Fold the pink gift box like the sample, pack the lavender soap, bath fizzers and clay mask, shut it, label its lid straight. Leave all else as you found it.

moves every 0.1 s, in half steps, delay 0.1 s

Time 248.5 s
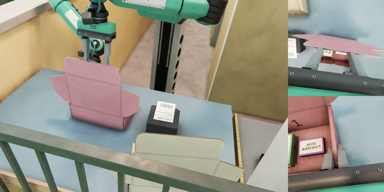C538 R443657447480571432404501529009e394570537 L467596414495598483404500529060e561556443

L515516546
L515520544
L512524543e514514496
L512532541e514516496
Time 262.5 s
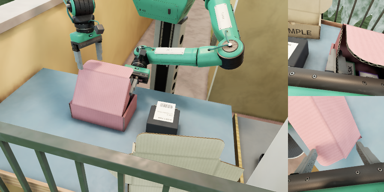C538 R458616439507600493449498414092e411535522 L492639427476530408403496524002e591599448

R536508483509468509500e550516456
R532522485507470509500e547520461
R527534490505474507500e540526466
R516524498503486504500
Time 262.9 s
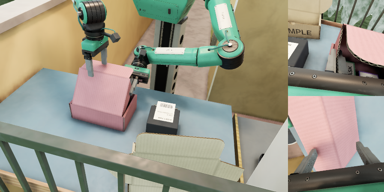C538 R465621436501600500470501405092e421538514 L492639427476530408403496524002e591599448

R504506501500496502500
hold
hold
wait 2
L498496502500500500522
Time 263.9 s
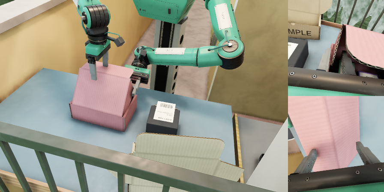C538 R466622436500600501472501404092e422539513 L493639427475529408403495524024e591599448

L521470562511506490500
L542468565520510487500e541474492
R500498502 L565486529528512486500e576458493
L576502493532512487500e601448499
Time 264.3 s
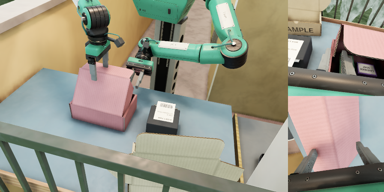C538 R466622436500600501472501404092e422539513 L499634437472541413405500530024e601594447

L573512473534514487500
L555514464532516485500
L532514459530518486500
L512514456528520486500
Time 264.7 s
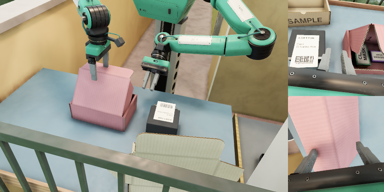C538 R466622435500600501472501404092e422539513 L513637430469564429409502541024e620583449

L497514452526522484500
L489514451526524484500
L487512453524526484500e486466488
L486510458522528485476e476468485
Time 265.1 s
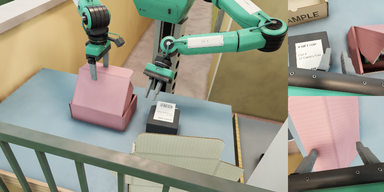C538 R466622435500600501472501404092e422539513 L512641419467580449418502557024e621575447

L484508460518530485500e474472486
L483508464516530488500
L481506466512532488500
L479506469510534488500
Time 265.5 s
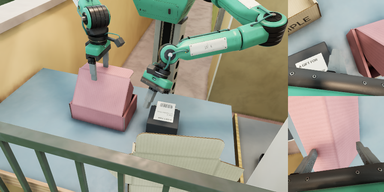C538 R466622435500600501471501404092e422539513 L508643410467589468433501574000e615571444

L480506473508536487500
L478504475506536489500
L476504475507536491500
L473504478507536491500
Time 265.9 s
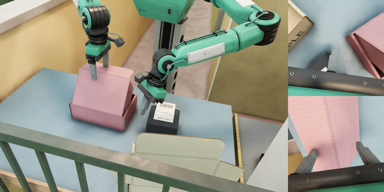C538 R466622435500600501471501404092e422539513 L504645403468593483455501589000e606571442

L469504482507536493500
L466504489507536495500
L463502493510538497500
L459500498510538501500
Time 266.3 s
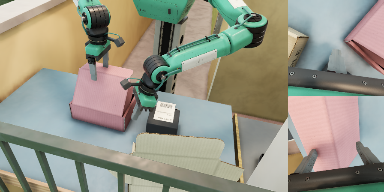C538 R466622435500600501471501404092e422539513 L496646399470595498482496598000e593574441

L456502500510536503500
L452502503510536503500
L450502505510536503500
L445512510508532503500e405516514
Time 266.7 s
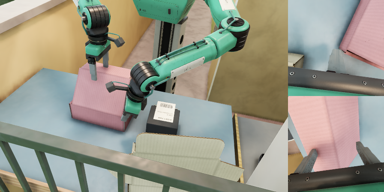C538 R466622435500600501471501404092e422539513 L486647398471594515510487599000e577578442

L436528517508528503500e390522524
L429546526507520503500e383534531
L428562535502510502500
L446552530
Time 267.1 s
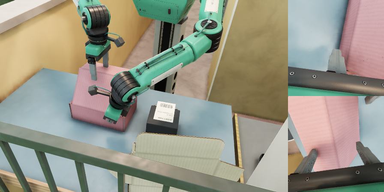C538 R466622435500600501471501404092e422539513 L472655402472592527529481594000e555584448

L476524518
hold
hold
hold
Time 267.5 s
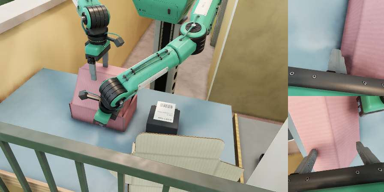C538 R466622435500600501472501404092e421539513 L466660405472592526529482594000e552586449

R499520510 L503496510
R499540520 L507496517
R499548524 L507498519
R503548522e497524496 L507498517
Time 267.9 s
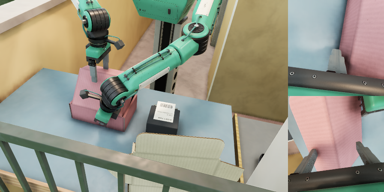C538 R466628438500600501471501404092e420542514 L467660407472593526529482594000e556586448

R505548520e501520496 L504498514
R504546514498500500474
R501534506484500504500
R498520498469500509468
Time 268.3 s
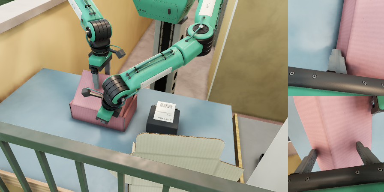C538 R466638441500600499471499404078e419545514 L468660409472593526529482594000e558586447

R497510494463500511500
R496506488465500511500 L501496504
R499512492471498508500
R500518500477498507500
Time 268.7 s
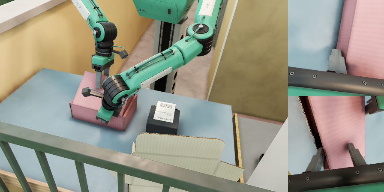C538 R466641439492596473472472408057e417541516 L468660409472593526529482594000e557586448

R501520506479500507500e490524501
R501520508482500505516
R502518512504500497500
R504510514523502495500
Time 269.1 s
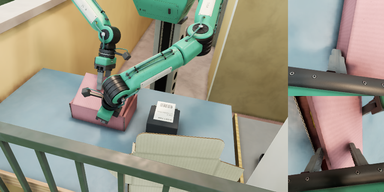C538 R466645441489592462474460412073e416544516 L468660409472593526529482594000e557586448

R504508516533502491497
R505510518535500489507
R504510516531500491500
R504510516527500492500
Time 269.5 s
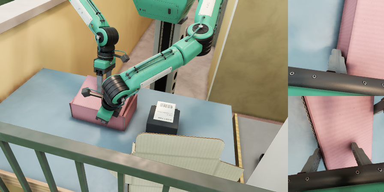C538 R467647443495598483472482406081e417548515 L468660409472592526529482594000e557586448

R504510514525500492500
R504514514523500493500e516528486
R503516510516500496500
R503520508
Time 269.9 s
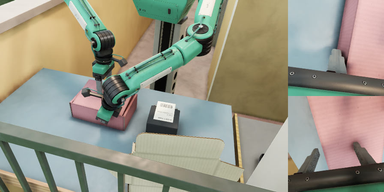C538 R468649445500600499471499404081e418552513 L468660409472592526529482594000e557586448

R503520506
R501516506
R501508504
R501508504
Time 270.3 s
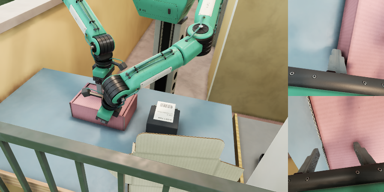C538 R468652445500600499471499404081e419553513 L468660409472593526529482594000e557586448

hold
hold
hold
R501484504 L497496492500502500500
R500462502504502499460 L497486482
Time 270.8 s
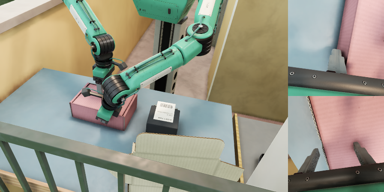C538 R468652446500600499471499404081e418553513 L468660409472592526529482594000e556586448

R495458493502516500460 L517454481
R492472487500530500460e509490495 L546424483496500501536
R493480481500536500471e513494492 L569418490486500502500e602450465
R493480479500538500500e513500492 L579430505478498501500e621448470
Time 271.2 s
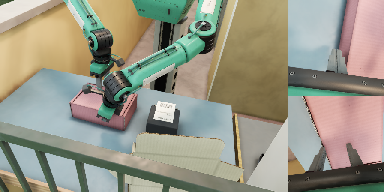C538 R466645443500600500457500410031e419549513 L473649404472593524530485594021e569579443

R491482479500538500500e513502492 L579446517472498502500e627454484
R489484479500538500500e511502494 L574460526466498503500
R487482480500538500500e513502492 L571466530464496503500
R487482480500538500500e515498492 L569468530464496503500
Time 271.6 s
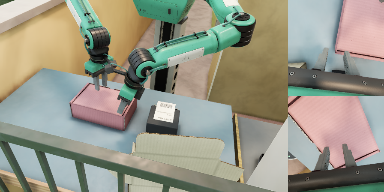C538 R464641438500600501432501426030e421548512 L491639407470595501528508596036e597568441

R489484479500538500500 L567474531464498503500
R489482479498538500500 L563482533464498503500
R489482479498536500500 L557488534464498503500
R487482480500536500500 L554494535464498501500
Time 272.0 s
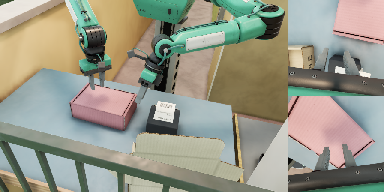C538 R462638433500600501414501449030e424547510 L506634414467591474524535590036e616564444

R487482480500538500500 L550500537464498501500
R489482479498538500500 L546506538464498503500
R489482481498538500500e519498489 L544508538462496503500
R489482481500538500500e521498491 L542512540462496502500
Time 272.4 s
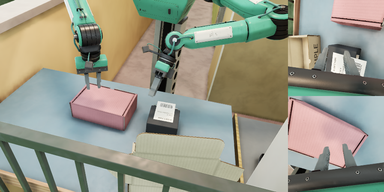C538 R459634427500600501403500476030e426547509 L517635421465579449521559578036e628568449

R487482480500536500500e521506489 L540512541462498502500
R489484481498534500500e519506489 L540514539462498503500
R494490489498522500500 L540514539462498503500
L540514541462498503500
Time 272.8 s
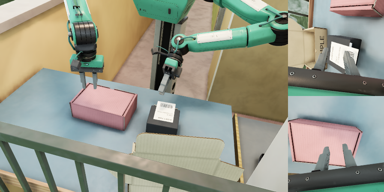C538 R457631423500600501400500502030e429547507 L527638430465560429518579558036e634577453

L540512541462496503500
R499498504 L538512539464496503500
L522506525478498501500e499520504
Le496504499
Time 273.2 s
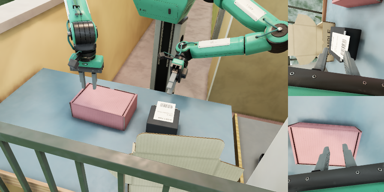C538 R457631423500600501400500503030e429547507 L536641438465539415514592536036e636585457

hold
hold
hold
hold
R499496504 L498498502
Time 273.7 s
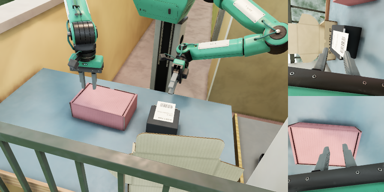C538 R457631423500600501400500503030e429547507 L536641438465538414514593535036e636585457

R497498505 L496498503
hold
hold
hold
L500514502488500504494
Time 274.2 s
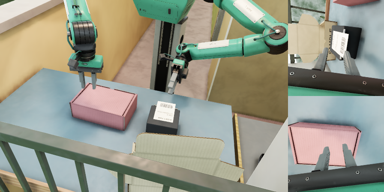C538 R457631423500600501400500503030e429547508 L535641438465538414514593535036e635585457

L498530500477500509500
L498536498471500510500
L497536494473500510492e472540500
L491528479477500509500e471530496
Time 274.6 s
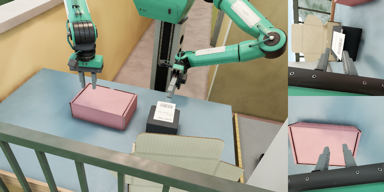C538 R457631423500600501400500503030e429547508 L535648437463521409508598519022e631594457

L485520464481500507500e471520492
L485510464488500504500
L490502475496500501492
L494498489
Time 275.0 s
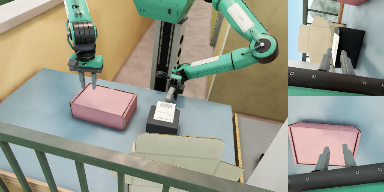C538 R457631423500600501400500503030e429547508 L532652430463508408503600508014e627596456

L498496498
L498498500
hold
hold
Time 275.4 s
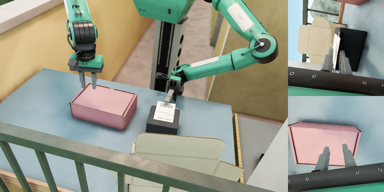C538 R457631423500600501400500503030e429547508 L532652428463509408503600508014e627596456

L501498504500500500486
hold
hold
L498500502
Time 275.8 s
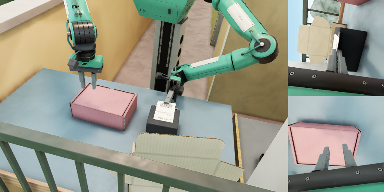C538 R457631423500600501400500503030e429547508 L532652428463508408502600508000e627596456

hold
hold
L498492502
L498478502
L496444503498500498500
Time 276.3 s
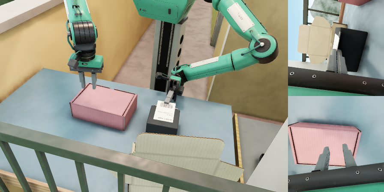C538 R457631423500600501400500503030e429547507 L532651428463508408502600508000e627596456

L489420506494502501500e507468491
R499496504 L461430512
L430456518498502500500
L412480521498504498500e424522477
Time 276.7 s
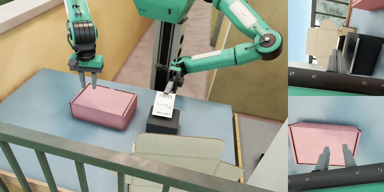C538 R457631423500600501400500503030e429547508 L526637430462506408502600506000e624593453

L406496520498504500500e414526478
L406502522500504500500e411528483
L406504524502504500500e413528488
L406502524500504500500e412526493
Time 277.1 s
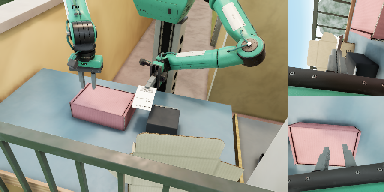C538 R456631423500600501400500503030e429547508 L505636434459506409503600506000e604599450

L407502526500506500500e413522497
L406504524e415520500
L406502524502504500500e414520506
L408504523502504500500e417518510
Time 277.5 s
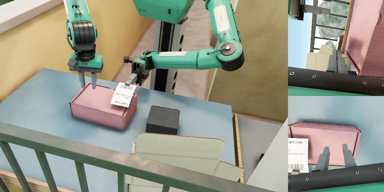C538 R456631423500600501400500503030e429546508 L485637439456506410503600506000e585604450

L414502523500504500500e423514511
L448502516500504500500
L483500507
hold
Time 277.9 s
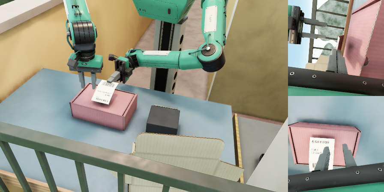C538 R456631423500600501400500503030e429546508 L470638443454507411503600506000e574606452

hold
hold
hold
R512516500500510498500 L500508502504500497500
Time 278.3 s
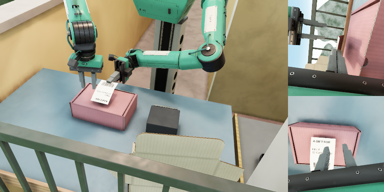C538 R456631423500600501400500503030e429546508 L470638443454507412503600506000e575606452

R524532499500520498500 L502518502507500495500
R528538498500522500500 L502524502507500495500
R528538498500522500500 L502524502508500497500
R528538498500522500500 L500522502510500497500
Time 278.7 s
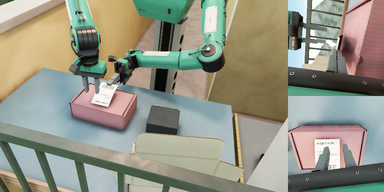C538 R461638422501600501401501517030e433552505 L470643443454512412506599511000e575607453

R526538498500520500500e531528487 L500520500508500497500
R516540500498514500500e526528486 L500512502504500497500
R505542503
R499536504
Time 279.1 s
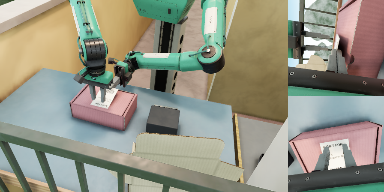C538 R466648421501600501404501530030e437557503 L470647443454517413508598515000e575609453

R499524504
R501512504
hold
hold
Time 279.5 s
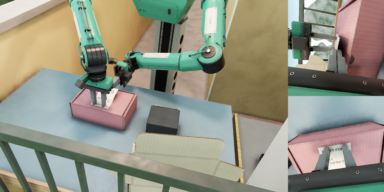C538 R465651421501600500404501530030e437559503 L470646443454517413508598516000e575608453

L500498502500500498514
hold
hold
L500500502
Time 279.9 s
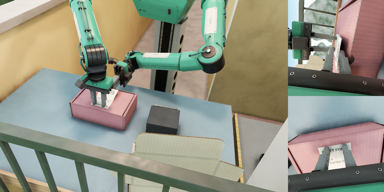C538 R465651421501600500404501530030e437559503 L470646443454518413508598516014e575608453

L504500514e496498501
L511498537e497504505
L517498558e497514508
L517498558e495516511
